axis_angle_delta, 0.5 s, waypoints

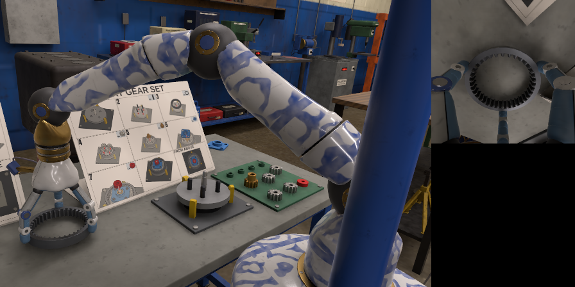R 453 420 18, 0 0 -100, 44 -90 0, 125, tips 0 -71 147, 61 34 147, -61 35 147. Base. Camera -254 447 444, 83 -46 -33, -46 -88 7

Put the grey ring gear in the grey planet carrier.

position: -0.4 -1.5 11.2; rotation: 0.46 -0.84 -0.29 0.1; gripper: 11.0; thumb: 0.0 2.4 0.1; index: -3.3 -1.8 0.0; middle: 3.4 -1.9 0.0
